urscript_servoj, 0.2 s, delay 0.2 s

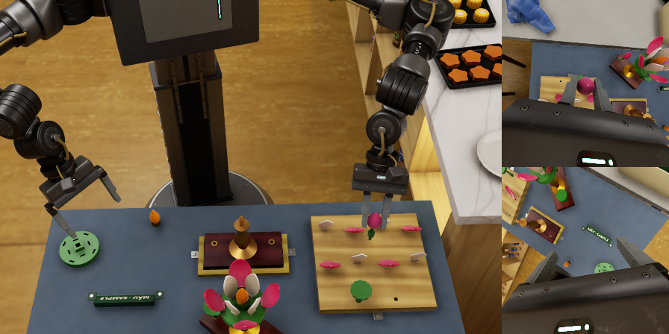R joints 87 59 -82 120 -72 -7 -60, 513 -299 301, 31 28 -91, 50 -86 -9, 110. L joints 86 44 -86 89 -58 -15 -74, 689 278 298, 53 -22 -82, -39 -92 -1, 28. Torso joints 865. Base. Camera 1326 -138 1382, -61 14 -78, 25 97 -2
servoj([1.5111, 1.0329, -1.4262, 2.0892, -1.2529, -0.1143, -1.0488]) # right
rq_move(0) # right
servoj([1.5021, 0.7614, -1.4973, 1.5491, -1.0107, -0.2627, -1.2857]) # left
rq_move(190) # left
set_torso([0.865])
set_base([0.000, 0.000, 0.0000])

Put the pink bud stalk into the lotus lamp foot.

servoj([1.4385, 1.0376, -1.4787, 1.9766, -1.2201, -0.4316, -0.7992]) # right
servoj([1.5394, 0.6738, -1.5133, 1.8179, -1.1335, -0.4093, -0.9404]) # left
rq_move(204) # left
set_torso([0.867])
set_base([0.000, 0.000, 0.0001])
